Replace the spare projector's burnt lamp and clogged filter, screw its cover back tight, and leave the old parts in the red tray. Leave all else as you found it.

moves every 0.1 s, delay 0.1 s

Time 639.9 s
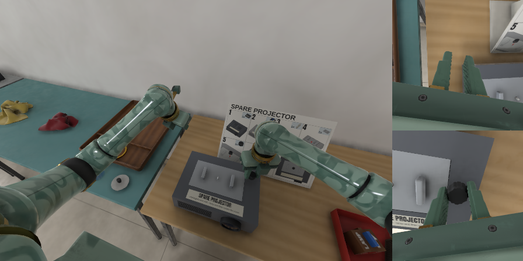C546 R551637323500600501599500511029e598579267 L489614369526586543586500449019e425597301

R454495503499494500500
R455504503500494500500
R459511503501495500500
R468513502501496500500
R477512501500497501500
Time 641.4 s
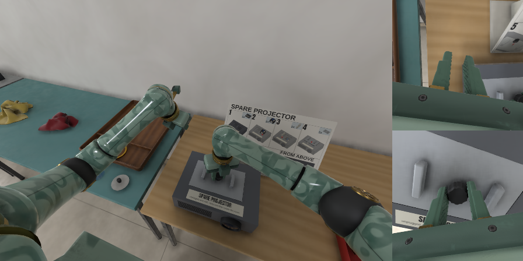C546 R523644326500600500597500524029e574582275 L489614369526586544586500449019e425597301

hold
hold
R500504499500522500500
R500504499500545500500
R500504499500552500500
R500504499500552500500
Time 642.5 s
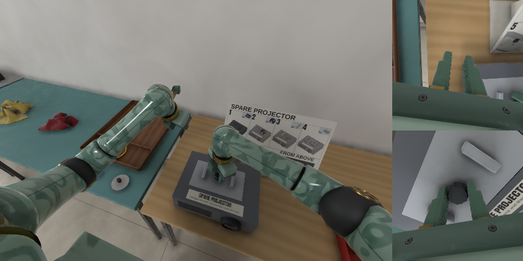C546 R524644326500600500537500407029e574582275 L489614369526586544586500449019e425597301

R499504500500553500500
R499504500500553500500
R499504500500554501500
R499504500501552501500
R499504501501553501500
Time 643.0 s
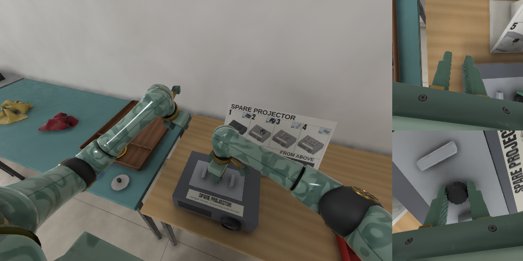C546 R524645326500600500441500419029e574582275 L489614369526586544586500449019e425597301

R499504501500553501500
R499504501500553500500
R500504501500552500500
R500504501500553501500
R500504501501553501500
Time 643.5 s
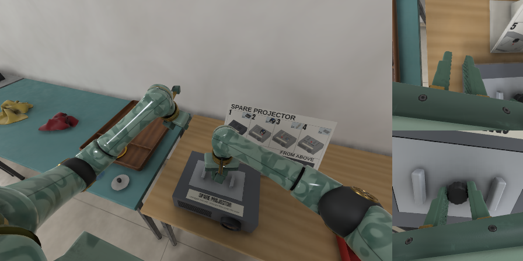C546 R523645326500600500400500506029e574582275 L489614369526586544586500449019e425597301

R500504501501553500500
R500504501500553500500
R500504501500554501500
R500504501501553501500
R501504501501550500500
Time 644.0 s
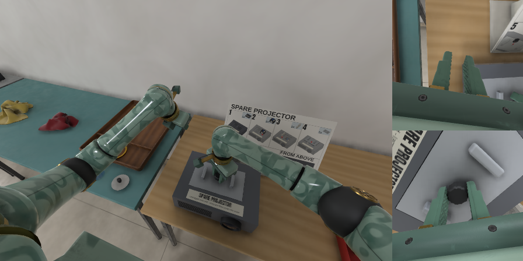C546 R523645326500600500451500587029e574582275 L489614369526586544586500449019e425597301

R501504500500531500500
hold
hold
hold
R501504500500500500513
R501504500500495500500
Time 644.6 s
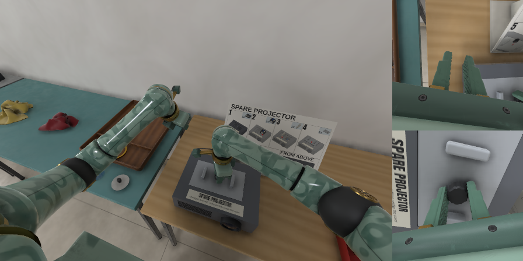C546 R523645326500600500486500599028e574582275 L489614369526586544586500449019e425597301

R500504500501476500500
R500500500501456500500
R500499499500448500500
R500499499500447500500
R500500500500446499500
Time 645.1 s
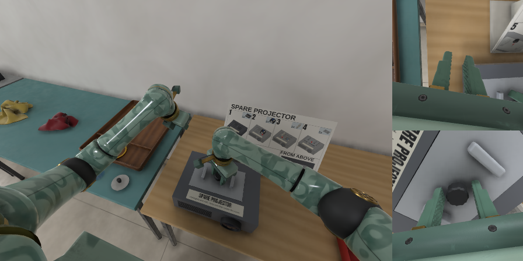C546 R523646326500600500436500577041e574583275 L489614369526586543586500449019e425596301

R500500500500446499500
R499499500500446500500
R500499499500446500500
R500500499500447499500
R500500500500446499500
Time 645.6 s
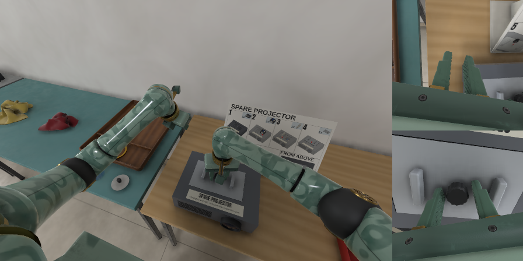C546 R523646325500600500401500484041e574583274 L489614369526586543586500449019e425596301

R500500500500447499500
R500499499500446500500
R500499499500446500500
R500500500500447499500
R500500500500447499500
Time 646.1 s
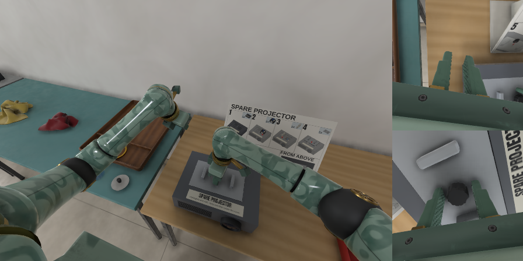C546 R523646325499600500463500407041e574583274 L489614369526586543586500449019e425596301

R500500500500446499500
R500500500500446500500
R500499499500447500500
R500499499500447499500
R500500500500447499500
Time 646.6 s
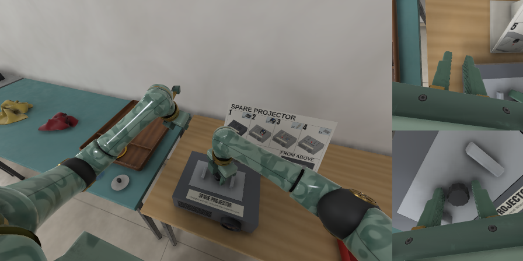C546 R523646325500600500561500421041e574583274 L489614369526586543586500449019e425596301

R500500500500447500500
R500500499500446500500
R500500499500447500500
R500499500500446500500
R500499500500447500500
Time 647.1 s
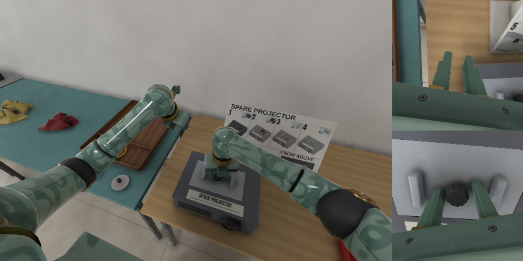C546 R523646325500600500599500511041e574583274 L489614369526586543586500449019e425596301

R500500500500446500500
R500500499500446500500
R499499499500450500460
R500499500500470500460
R500500500500495500471
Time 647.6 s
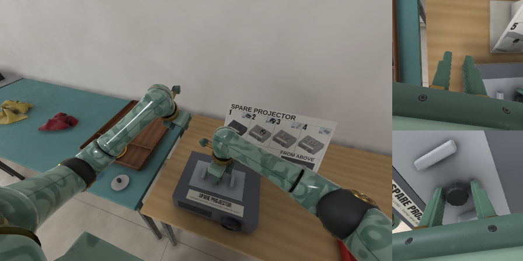C546 R523646325500600500544500590029e574583274 L489614369526586543586500449019e425596301

R500500500500523500500
R500500500500544500500
R500500500500553500500
R500500500500554500500
R500500500501553500500
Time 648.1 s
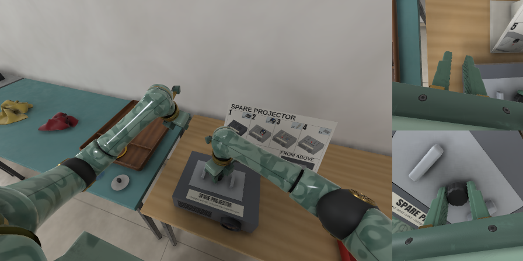C546 R523646325500600500580500560029e574583274 L489614369526586543586500449019e425597301

R500500500501553501500
R500500500500554501500
R500500500500553501500
R500500500500554501500
R500500500500554501500
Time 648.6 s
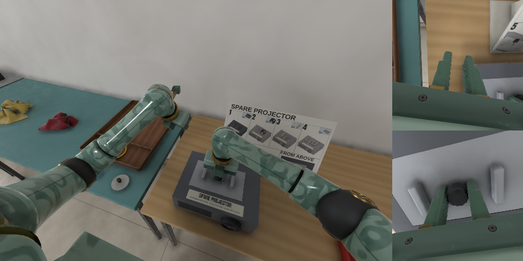C546 R523646326500600500593500462029e574584274 L489614369526586543586500449019e425597301

R500500500501555500500
R500500500501553500500e502497501
R500500500501553501500
R500500500501554501500
R500500500501553501500
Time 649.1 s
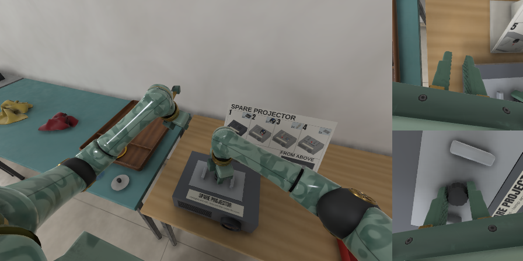C546 R523646325500600500515500401029e574583275 L489614369526586543586500449019e425596301

R500500500501554500500
R500500500500554500500
R500500500500553500500
R500500500501553500500
R500500500501554501500
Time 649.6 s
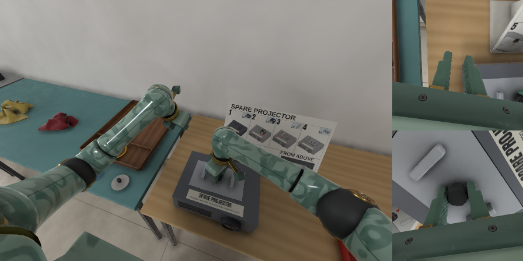C546 R523646325500600500423500436029e574583275 L489615369526586543586500449019e425597301

R500500500501554501500
R500500500500553500500
R500500500500554501500
R500500500501554501500
R500500500500553501500
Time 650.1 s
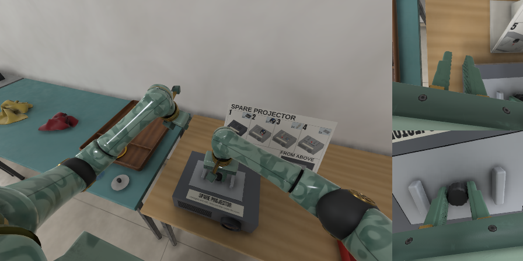C546 R523646325500600500406500534029e574583274 L489615369526586543586500449019e425597301

R500500500500553501500
R500500500501554500500
R500500500501550500500
R500500500501531501500
R500500500501511500500
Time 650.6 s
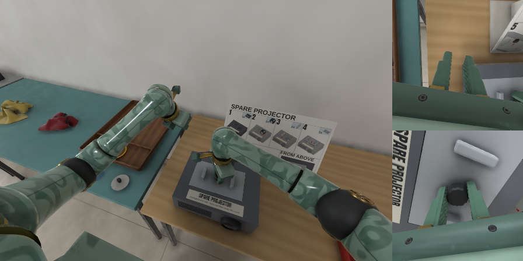C546 R523646325500600500478501597029e573584274 L489615369526586543586500449019e425597301

hold
hold
R500500500501499500513
R500500500501494500500
R500500500500475500500
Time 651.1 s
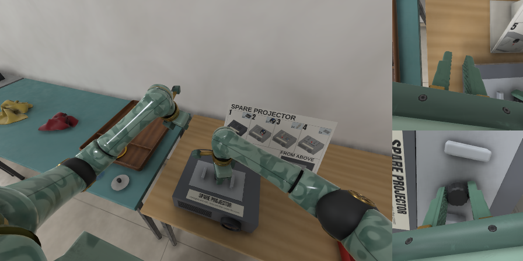C546 R523646325500600500486500599041e573584274 L489615369526586543586500449019e425597301

R500499500500456500500
R500499500500448500500
R500499500500447500500
R500499500500447500500
R500499499500446500500
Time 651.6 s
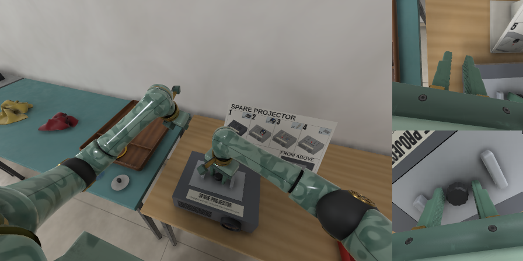C546 R523646326500600500416500554042e573584274 L489615369526586543586500449019e425597301

R500500499500446499500
R500500500500446499500
R499499500500447500500
R500499500500447500500
R500499499500446500500
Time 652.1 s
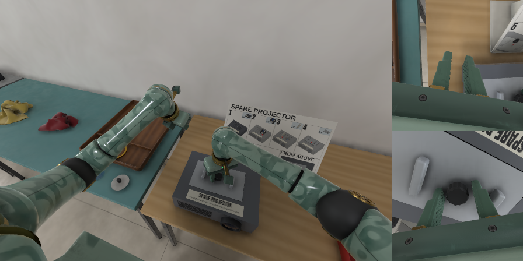C546 R523646326500600500411500455042e573584274 L489615369526586543586500449019e425597301

R500499499500447499500
R500500500500447499500
R500500500500447500500
R500499499500447500500
R500499499500446500500
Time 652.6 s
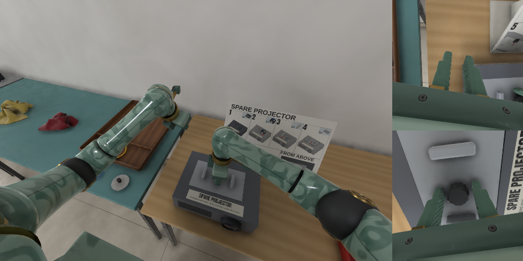C546 R523646326500600500492500400042e574584274 L489615369526586543586500449019e425597301

R500499500500446500500
R500499500500446499500
R500499500501447499500
R500500500500446500500
R500500499500446500500
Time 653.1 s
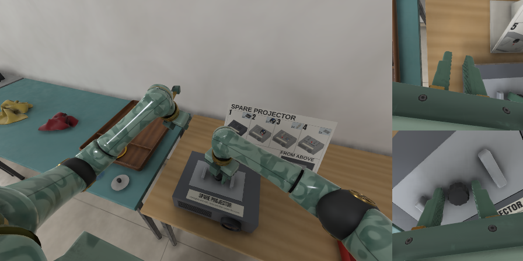C546 R523646326500600500582500442042e574583274 L489615369526586543586500449019e425597301

R500499499500447500500
R500499499500447500500
R500499500500446500500
R500499500500446499500
R500499500500447499500
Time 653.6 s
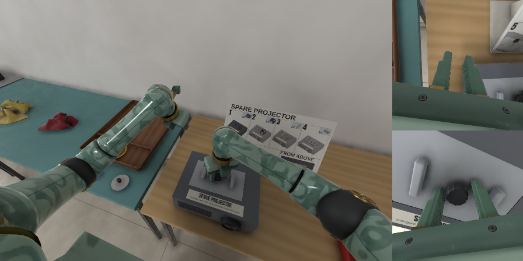C546 R524645326500600500591500541042e574584274 L489615369526586543586500449019e425597301

R500500499500446500500
R500500499500450500460
R500499500500471500460
R500499500500495500464
R500499500500523500500
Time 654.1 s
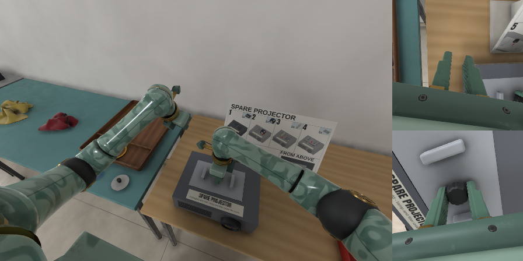C546 R523646325500600500537500593028e574584274 L489615369526586543586500449019e425597301

R500499500500544501500
R500499500500553501500
R500499500500555500500
R500499500500553500500e501497502
R500499500500553501500
